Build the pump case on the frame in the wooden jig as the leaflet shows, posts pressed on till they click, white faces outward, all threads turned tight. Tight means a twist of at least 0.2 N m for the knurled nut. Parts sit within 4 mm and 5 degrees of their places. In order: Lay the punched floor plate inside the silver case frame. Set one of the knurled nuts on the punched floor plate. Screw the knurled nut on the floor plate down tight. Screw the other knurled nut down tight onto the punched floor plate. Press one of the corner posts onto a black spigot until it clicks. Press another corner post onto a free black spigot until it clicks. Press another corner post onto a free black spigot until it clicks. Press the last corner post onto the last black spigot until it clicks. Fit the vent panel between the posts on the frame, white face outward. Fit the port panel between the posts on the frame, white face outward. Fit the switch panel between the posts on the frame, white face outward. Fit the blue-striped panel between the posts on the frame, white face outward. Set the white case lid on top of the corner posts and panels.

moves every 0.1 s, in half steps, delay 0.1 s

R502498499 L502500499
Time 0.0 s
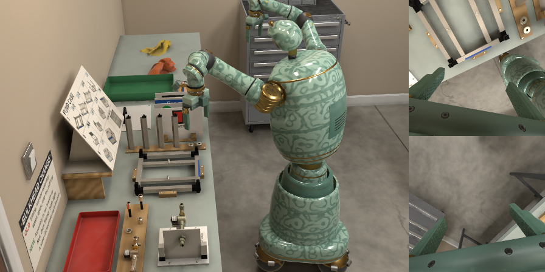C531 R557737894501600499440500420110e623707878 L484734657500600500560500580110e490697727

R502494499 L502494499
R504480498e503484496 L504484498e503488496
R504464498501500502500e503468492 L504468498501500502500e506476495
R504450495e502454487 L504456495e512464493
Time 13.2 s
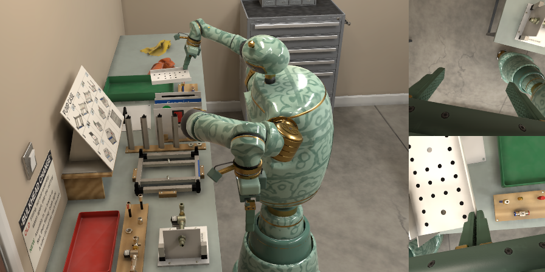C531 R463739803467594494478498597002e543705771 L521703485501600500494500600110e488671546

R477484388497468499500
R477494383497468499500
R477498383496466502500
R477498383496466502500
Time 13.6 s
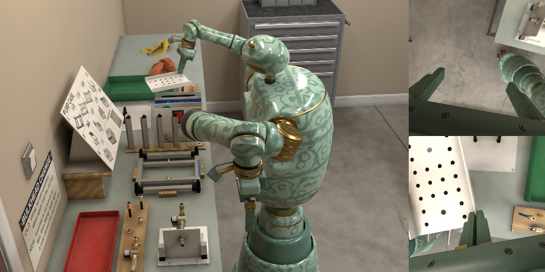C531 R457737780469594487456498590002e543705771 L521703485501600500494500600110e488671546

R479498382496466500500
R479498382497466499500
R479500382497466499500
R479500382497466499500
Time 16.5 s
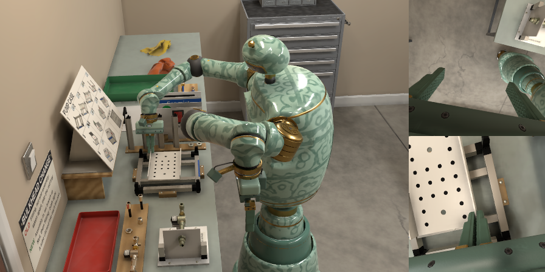C531 R435774664502594467400500496002e482707736 L521703485501600500494500600110e488671546

R502504508
R503514523498498496500
R504526538
R505532547498498496500
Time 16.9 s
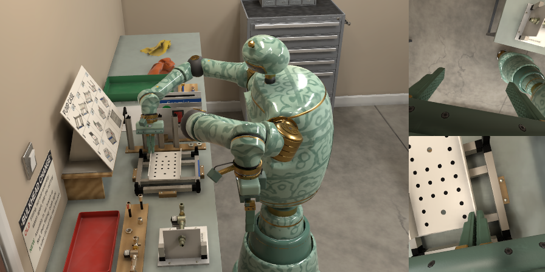C531 R435776667503594466400501495002e483709738 L521703485501600500494500600110e488671546

R504532543498498496500
R504532529
R501524515
R501512506
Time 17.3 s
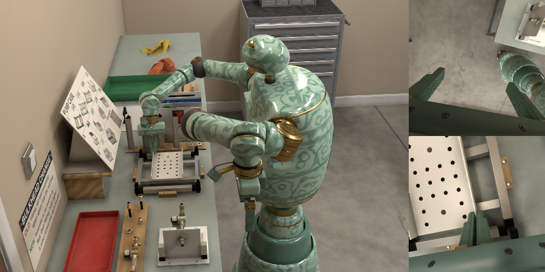C531 R436783675505594465400503494002e486712741 L521703485501600500494500600110e488671546

hold
hold
R502496499
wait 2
R502502499
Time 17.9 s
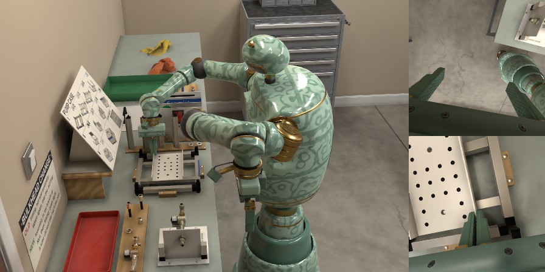C531 R435784675504594466400503494002e486712741 L521703485501600500494500600110e488671546

R502506499
R501510502499502498500
R501510502
R503510501
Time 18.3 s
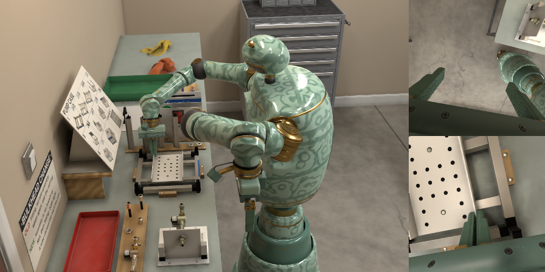C531 R435786676505594466400503495002e485713740 L521703485501600500494500600110e488671546

R502510499497500499500
R502510499
R500506500
hold
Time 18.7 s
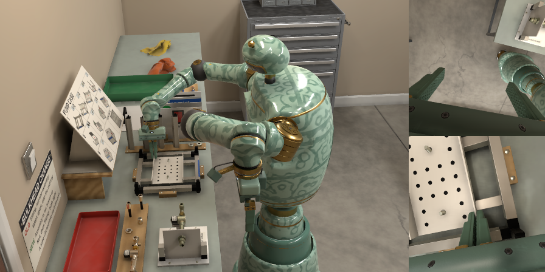C531 R435788675505593465400503495002e485715740 L521703485501600500494500600110e488671546

hold
R503500501
hold
R503500501502500499524
hold
R500496500
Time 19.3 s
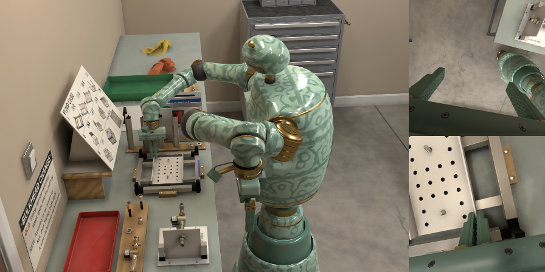C531 R436788675505594466400503495026e485714740 L521703485501600500494500600110e488671546

R499494503
R500486504
R499470512
R512456519503490501516
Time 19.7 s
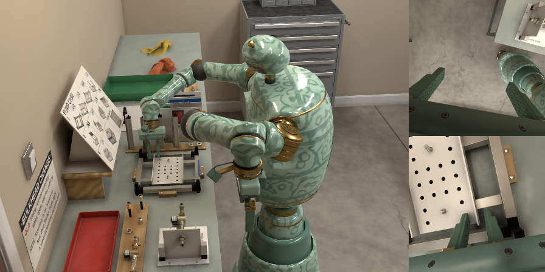C531 R436787676505594466400503495026e486713741 L521703485501600500494500600110e488671546

R537454528510472502500
R564466532518452504500
R586490530524436508500
R596508528527426513500
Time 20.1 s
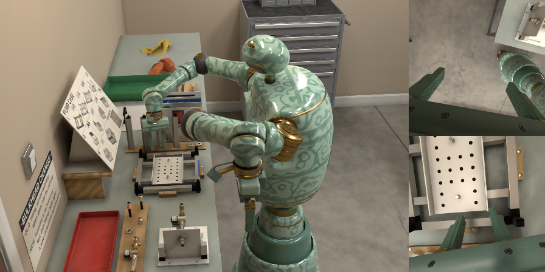C531 R445779682509596476404502471042e489706746 L521703485501600500494500600110e488671546

R598516532526422516500
R591516540524422519500
R579514551520422521500e539478536
R566514565517424523500e555482545
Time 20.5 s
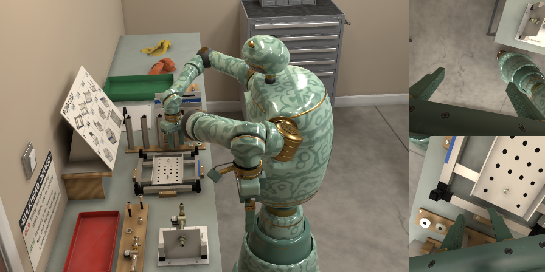C531 R464782690504600497434501425042e496702752 L521703485501600500494500600110e488671546

R552512577513428525500
R538510577509436522500
R523508565507452517500e591518552
R513506545504470512500e570520533
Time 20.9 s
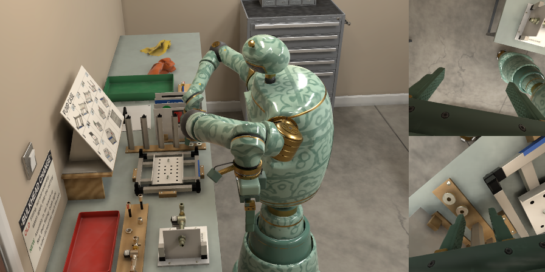C531 R474784705486599503478500403042e514702764 L521703485501600500494500600110e488671546

R505502522e532508513
Re505500502
R500500500502500499500
hold
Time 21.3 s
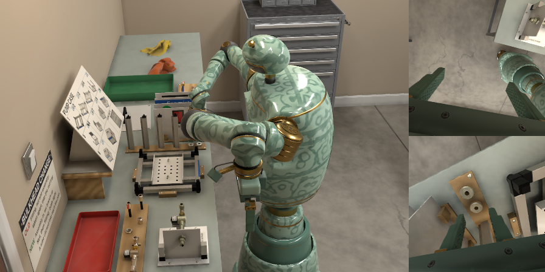C531 R475785709483598503487500401042e519704766 L521703485501600500494500600110e488671546

R500504500501504502500
R500516500500514509500
R498526501500520513500
R496532502501516511500
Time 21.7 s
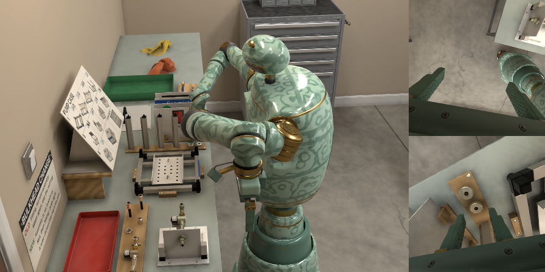C531 R474787709479598505480500402042e518705765 L521703485501600500494500600110e488671546

R494532501501510506500
R494530501
R495522503
R498510501
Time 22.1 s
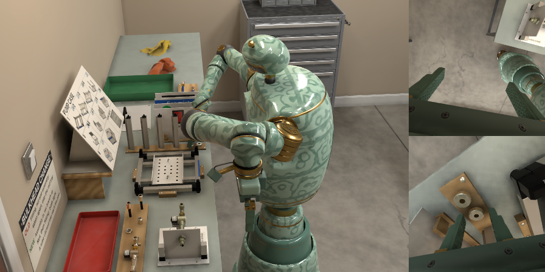C531 R473794710476597507474500403042e514707764 L521703485501600500494500600110e488671546

R500502500
hold
R500500500500500500460
R500500500500500500460
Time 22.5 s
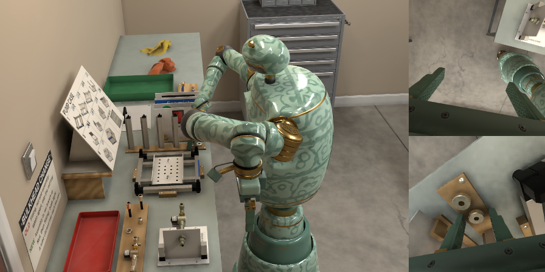C531 R473795710475597507474500403040e514707764 L521703485501600500494500600110e488671546

R501498502500500500460
hold
hold
hold
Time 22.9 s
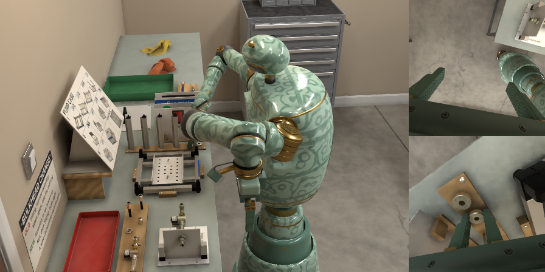C531 R473794710476597507474500403024e514707764 L521703485501600500494500600110e488671546

R507478496
R509454491
R499436471500490500500
R482434448500480500500
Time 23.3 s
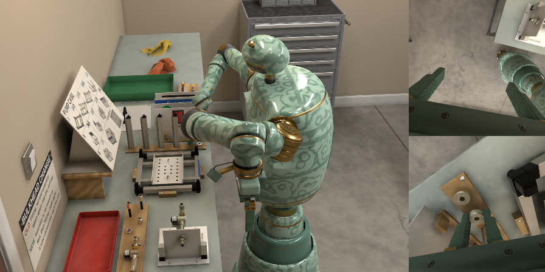C531 R473786707475597506477500403024e515705765 L521703485501600500494500600110e488671546

R460448424501470502500
R443468408501464502500
R434478401500460500500
R434478401500460500500
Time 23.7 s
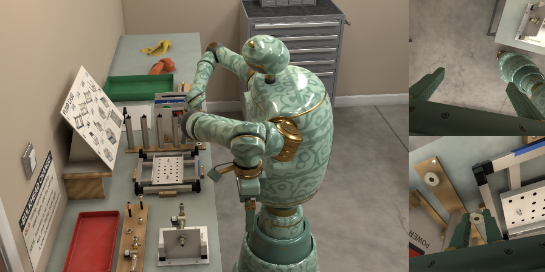C531 R462778689474597500501501400024e498700754 L521703485501600500494500600110e488671546

R440484407499462503500
R446494420499468503500
R464516444498478501500
R481534472498488501500
